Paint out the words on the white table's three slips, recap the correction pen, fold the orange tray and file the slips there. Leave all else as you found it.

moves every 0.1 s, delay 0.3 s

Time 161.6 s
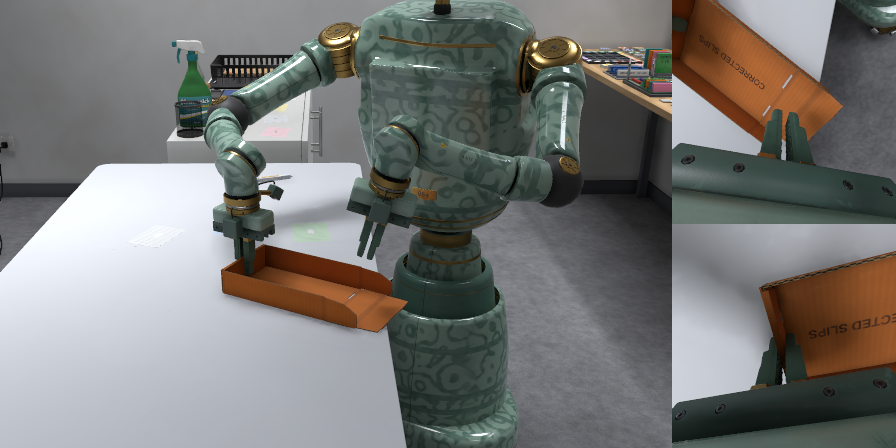C522 R455662583500600500588500452006e440603654 L512641556473596510594528482007e595609564

L509496490498517504500
L505498494499510502500
L502499498500504501500
hold
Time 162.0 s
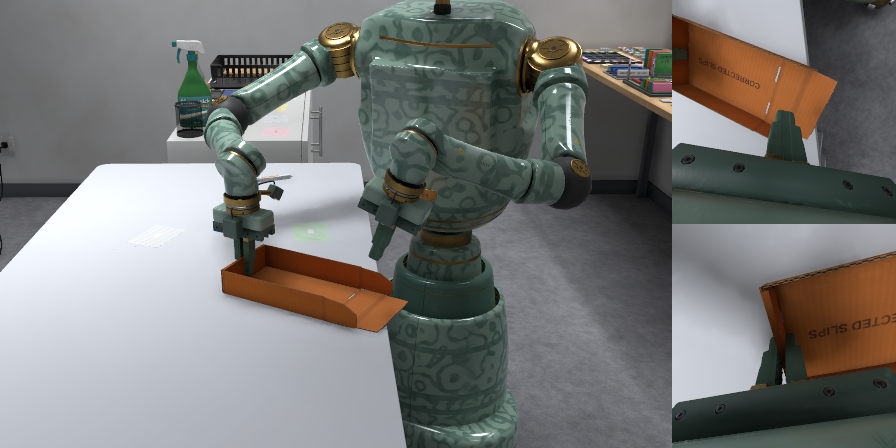C522 R455662582500600500588500452006e440603654 L516639551470594516584534457000e599610563

hold
R500498512 L500500512
R499497523 L499500522
R499497526 L499499526
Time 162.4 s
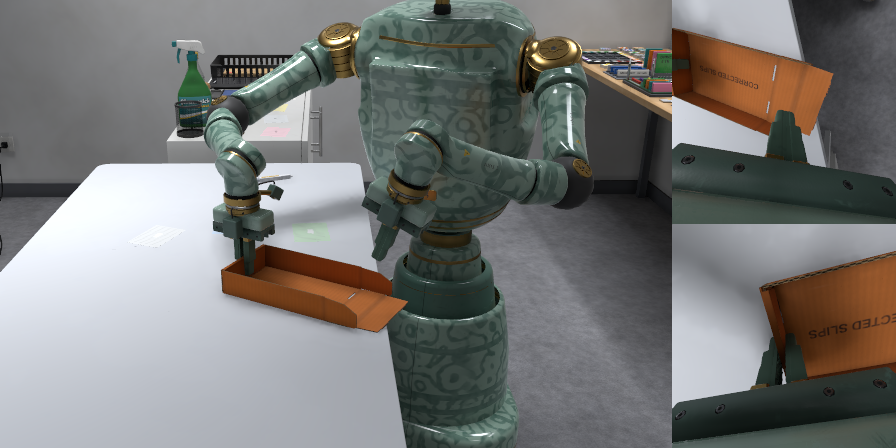C522 R455662582500600500588500452006e440603653 L517639550470594517582535454000e599610563

R500499524 L499499524
R500501522 L500500522
R499502519 L500500520
R500501511 L500499512500500500500
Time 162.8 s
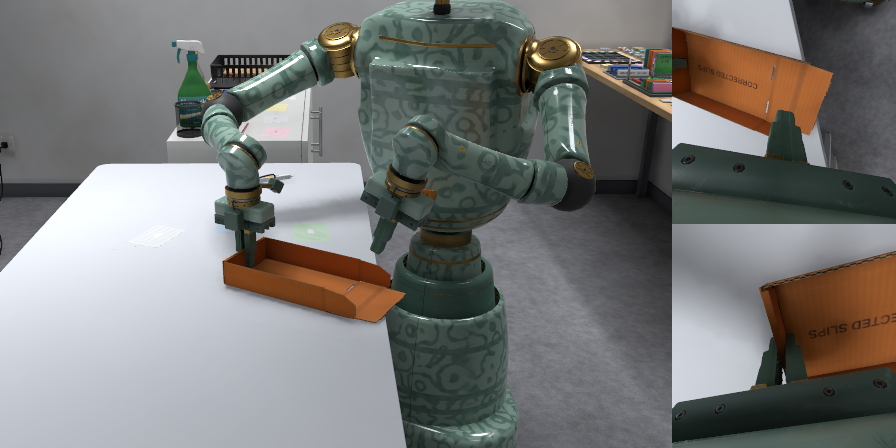C522 R455661593500600500588500452006e435602662 L516639560470594516582535454000e600611564

R500500504
L500500500
R500500500
hold
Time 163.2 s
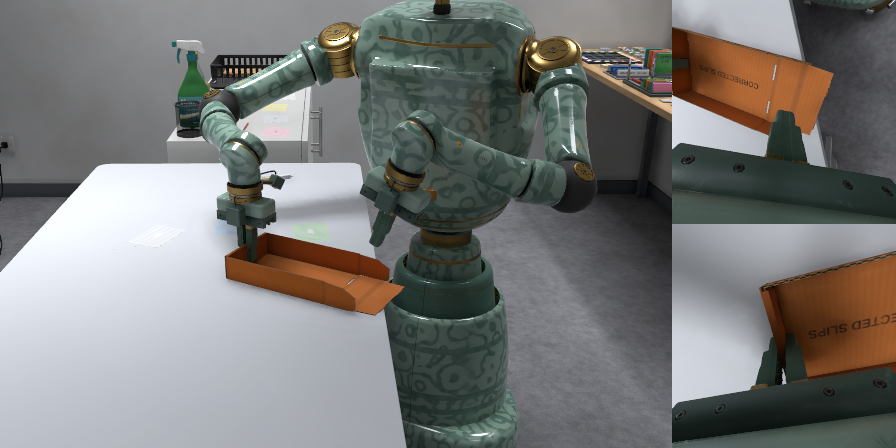C522 R455662598500600500588500452006e434602667 L516639566470594516582535454000e601612564

hold
L486505485
L471511471e467501506
L466513466e460498508
L466513465e459493507
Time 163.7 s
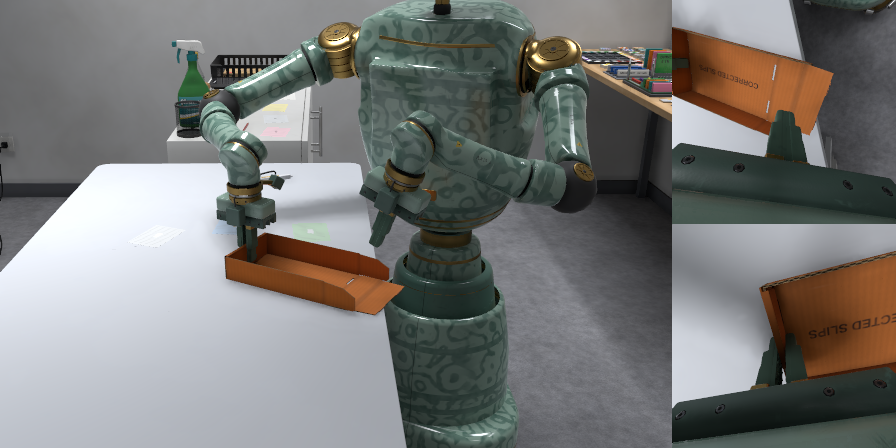C522 R455662598500600500588500452006e434602667 L516639565470594517582535454000e601612564

L467513466
L469515469
L479521479
L490527489
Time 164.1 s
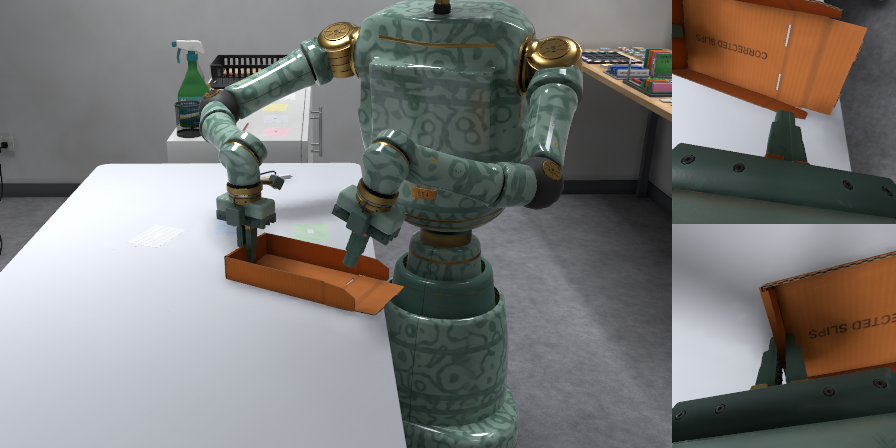C522 R455662598500600500588500452006e434602667 L501646550470594518582535455000e580609568

L500529498
L507525506
L516515516
L521505525
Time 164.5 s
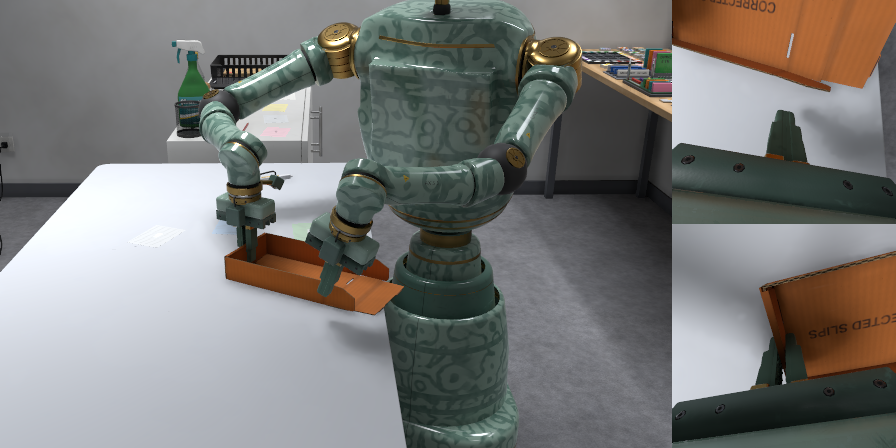C522 R454662598500600500588500452006e434602667 L493656543470594517582535455000e571607572

L518500530
L510500534
L497500534
L485499529
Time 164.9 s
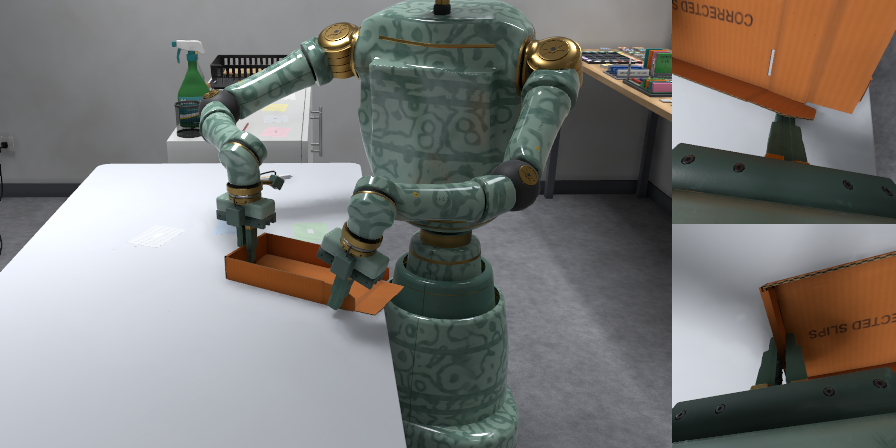C522 R455662598500600500588500452006e434602667 L500661550469594516582535455000e583617572

L477499521
L473499512
L476499503
L484499499
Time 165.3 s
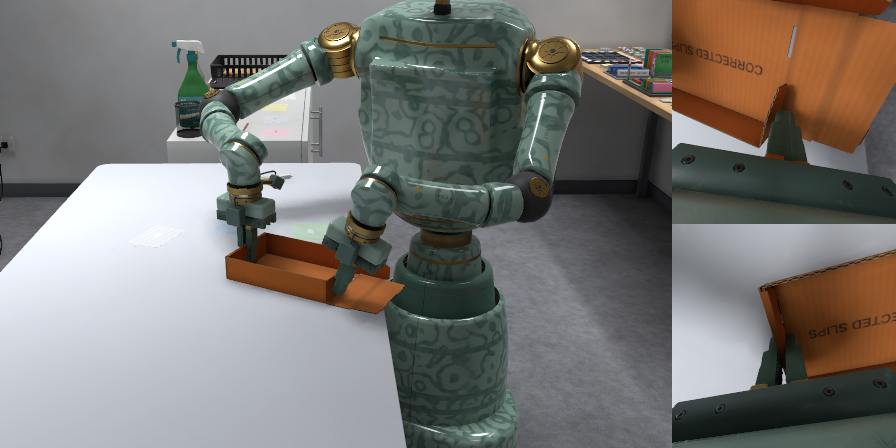C522 R455662598500600500588500452006e434602667 L498661562469594516582534455000e584620574

L505499499
L527499500
L540500497
L544500495
